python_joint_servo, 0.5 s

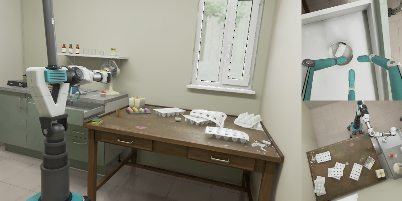R joints -19 87 32 83 -96 95 118, 439 -622 109, 1 -3 -100, 60 80 -2, 29, tips 0 -19 200, 19 11 200, -19 11 199. Torso joints 260. Base. Camera -987 913 509, 39 -91 -17, -91 -40 7
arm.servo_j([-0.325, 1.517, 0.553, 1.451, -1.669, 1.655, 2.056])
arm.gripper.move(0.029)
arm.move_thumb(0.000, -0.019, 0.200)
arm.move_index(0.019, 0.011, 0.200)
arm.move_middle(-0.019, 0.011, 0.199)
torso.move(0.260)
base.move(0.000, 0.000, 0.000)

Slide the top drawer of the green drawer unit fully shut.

arm.servo_j([-0.369, 1.660, 0.492, 1.946, -1.798, 1.601, 2.528])
arm.gripper.move(0.010)
arm.move_thumb(0.000, -0.013, 0.199)
arm.move_index(0.011, 0.007, 0.198)
arm.move_middle(-0.011, 0.007, 0.198)
torso.move(0.259)
